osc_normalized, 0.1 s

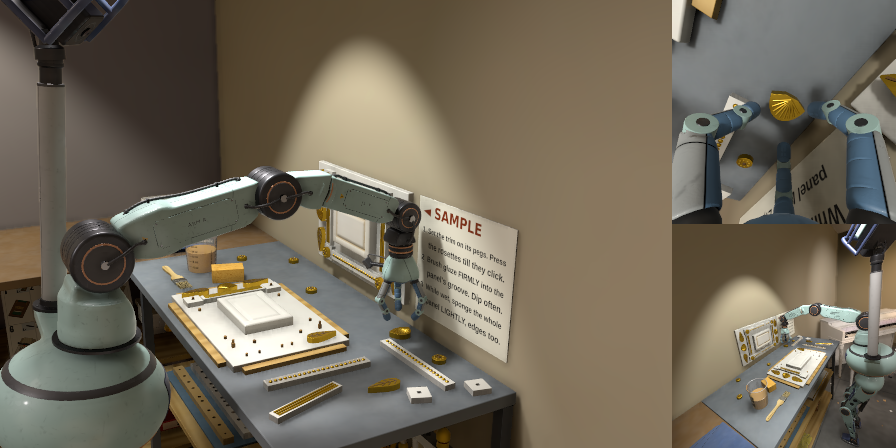R 702 11 66, 3 0 -100, 100 4 3, 60, tips 0 -38 147, 33 19 147, -33 18 147. Base. Camera -228 -1333 755, 47 84 -27, 88 -48 1

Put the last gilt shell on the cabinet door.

[0.000, 0.000, 0.000, 0.000, 0.000, 0.000, 0.16, 0.000, 0.000, 0.000, 0.000, 0.000, 0.000, 0.000, 0.000, 0.000, 0.000, 0.000, 0.000]
